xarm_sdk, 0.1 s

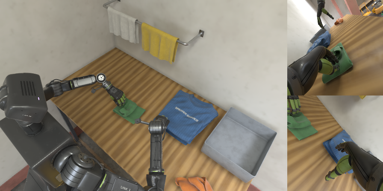R 500 -248 939, 2 1 -100, 93 37 3, 96, tips 15 -12 123, 21 106 124, 4 106 125, -13 107 122, -27 102 103. L 517 105 839, 2 -28 -96, -9 95 -28, 5, tips 15 -37 124, 21 -57 125, 4 -57 125, -12 -57 122, -28 -59 109. Base. Camera 11 -575 1924, 48 43 -76, 67 -75 0
right.set_servo_cartesian([499.5, -247.8, 939.4, 178.5, -0.3, 112.0])
right.set_gripper_position(850)
right.move_thumb(14.7, -12.1, 123.0)
right.move_index(21.0, 106.0, 123.8)
right.move_middle(3.9, 106.4, 125.1)
right.move_ring(-12.8, 106.6, 121.7)
right.move_little(-27.4, 102.1, 103.4)
left.set_servo_cartesian([517.3, 104.8, 839.3, -163.6, -0.3, -174.6])
left.set_gripper_position(47)
left.move_thumb(15.2, -36.5, 124.5)
left.move_index(21.1, -56.7, 125.2)
left.move_middle(4.0, -56.9, 125.1)
left.move_ring(-12.3, -57.2, 121.6)
left.move_little(-27.7, -59.2, 109.2)
base.move(0.0, 0.0, 0.0)

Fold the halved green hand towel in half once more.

right.set_servo_cartesian([499.4, -247.7, 939.5, 178.5, -0.3, 112.0])
right.set_gripper_position(845)
right.move_thumb(14.8, -12.3, 122.4)
right.move_index(21.0, 106.1, 123.7)
right.move_middle(3.8, 105.9, 125.7)
right.move_ring(-13.0, 107.1, 121.4)
right.move_little(-27.9, 104.5, 102.0)
left.set_servo_cartesian([517.2, 104.5, 835.8, -163.6, -0.2, -174.7])
left.set_gripper_position(44)
left.move_thumb(15.4, -36.3, 124.5)
left.move_index(21.1, -56.9, 125.2)
left.move_middle(4.0, -56.9, 125.0)
left.move_ring(-12.3, -57.6, 121.6)
left.move_little(-27.7, -59.2, 109.3)
base.move(0.0, 0.1, 0.0)
